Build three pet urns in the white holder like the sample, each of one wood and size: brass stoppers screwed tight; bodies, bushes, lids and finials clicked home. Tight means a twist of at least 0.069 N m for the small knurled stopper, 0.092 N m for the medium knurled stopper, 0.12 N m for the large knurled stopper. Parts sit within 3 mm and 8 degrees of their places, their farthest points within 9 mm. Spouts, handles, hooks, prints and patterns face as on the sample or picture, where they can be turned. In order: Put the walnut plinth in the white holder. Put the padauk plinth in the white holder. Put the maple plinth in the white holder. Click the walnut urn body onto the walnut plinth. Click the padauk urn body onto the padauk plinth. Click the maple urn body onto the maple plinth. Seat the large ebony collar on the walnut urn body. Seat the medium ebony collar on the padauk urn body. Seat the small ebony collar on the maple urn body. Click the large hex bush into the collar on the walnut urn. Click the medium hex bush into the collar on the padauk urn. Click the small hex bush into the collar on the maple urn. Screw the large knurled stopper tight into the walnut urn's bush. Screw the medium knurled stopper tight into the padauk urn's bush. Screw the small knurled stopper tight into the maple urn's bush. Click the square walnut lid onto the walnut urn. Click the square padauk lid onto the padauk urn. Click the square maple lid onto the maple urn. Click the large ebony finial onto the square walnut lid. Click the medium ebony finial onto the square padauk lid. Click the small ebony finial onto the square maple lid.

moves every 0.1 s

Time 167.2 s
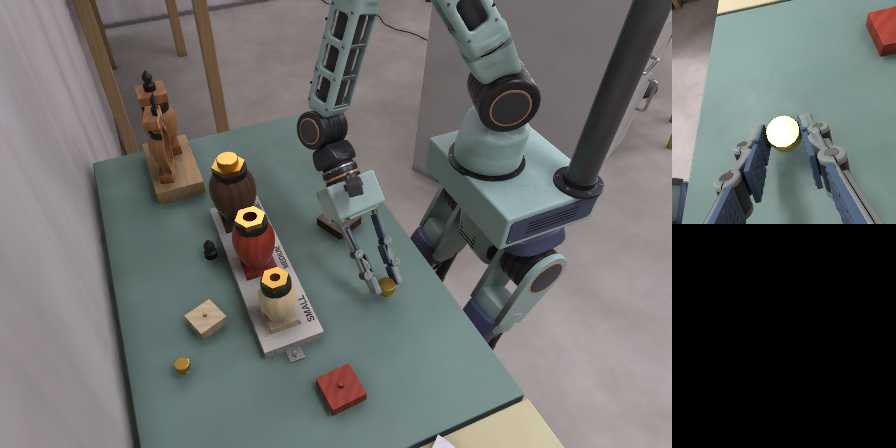C545 R520677402537570440415500448030e524547459

R500500500
R500501500
R500508500
R500514500499500500500
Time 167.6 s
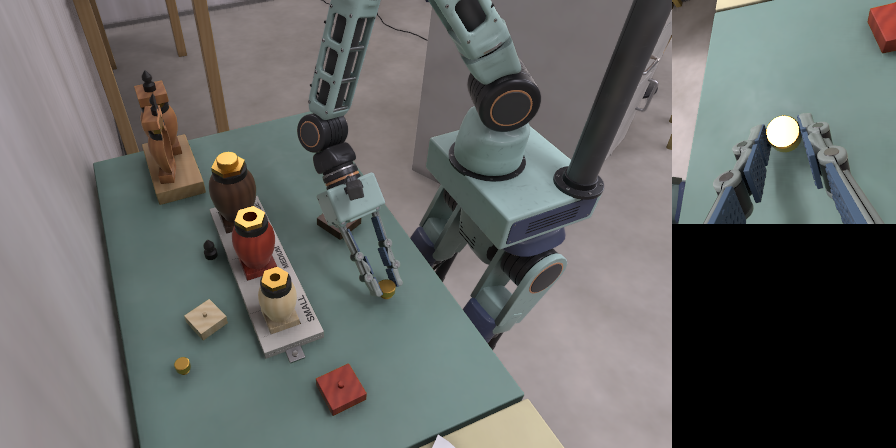C545 R520679402537571440415500447030e523548459

R499514500
R499510501500500500515
R500505501500500500500
hold
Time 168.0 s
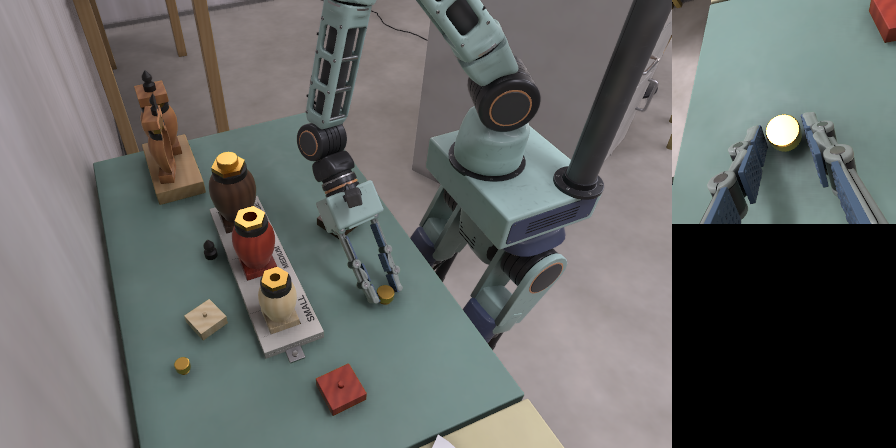C545 R520683402538570439415500447043e518551460

hold
hold
hold
R501491499
R501482499501500500506
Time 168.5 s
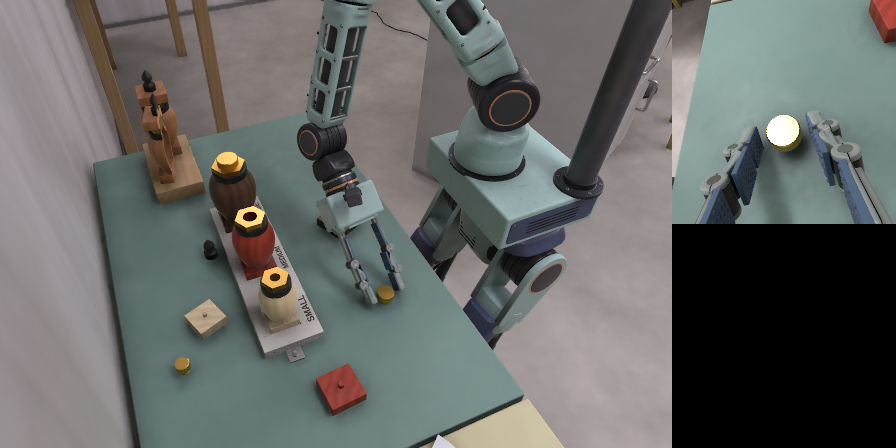C545 R520682402538570439415500447045e519550460

R501482499504498502500
R501488499507496505500
R502493499510493507500
R502497499513492508500
